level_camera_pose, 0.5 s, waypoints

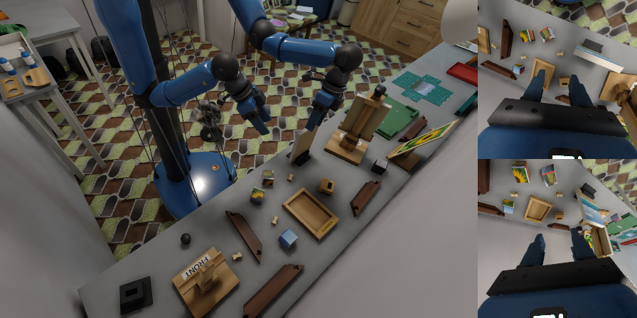R 101 532 557, 57 82 -11, 18 1 98, 52. L 272 559 592, -19 97 -17, 65 25 72, 48. Base. Camera 1639, 2 79 61, 100 -3 0
R525633389557582489518501598052 L568640398481597483565525572048 B500500500

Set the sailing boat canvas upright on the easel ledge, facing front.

L578645412474595481513523596048
